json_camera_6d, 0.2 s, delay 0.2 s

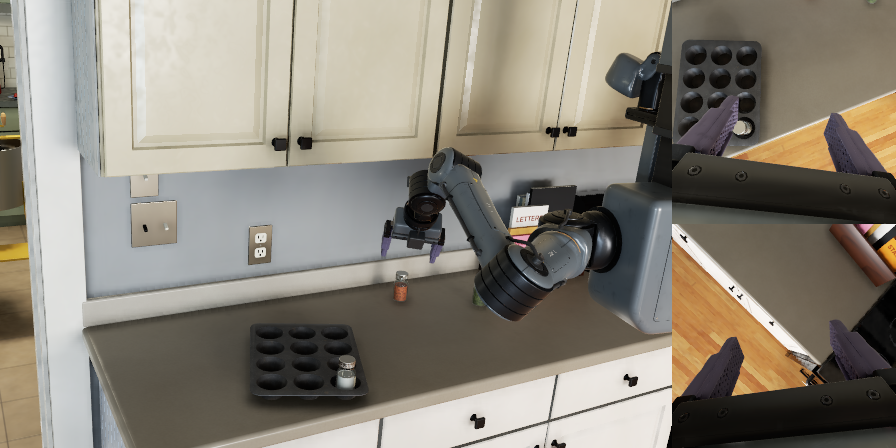R 946 -60 1827, -49 69 54, 18 -53 83, 94. L 156 59 1567, -9 58 81, 99 14 1, 94. Base. Camera 887, 6 -95 -31
{"right": {"position": [0.946, -0.060, 1.827], "rotation": [-0.852, -0.505, -0.139, 0.175, -0.525, 0.833], "gripper": 0.094}, "left": {"position": [0.156, 0.059, 1.567], "rotation": [0.113, -0.804, 0.583, 0.990, 0.144, 0.006], "gripper": 0.094}, "base": [0.000, 0.000, 0.000]}

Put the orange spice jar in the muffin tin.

{"right": {"position": [0.946, -0.060, 1.827], "rotation": [-0.852, -0.505, -0.139, 0.175, -0.525, 0.833], "gripper": 0.094}, "left": {"position": [0.165, 0.068, 1.638], "rotation": [0.063, -0.815, 0.577, 0.991, 0.117, 0.057], "gripper": 0.094}, "base": [0.000, 0.000, 0.000]}
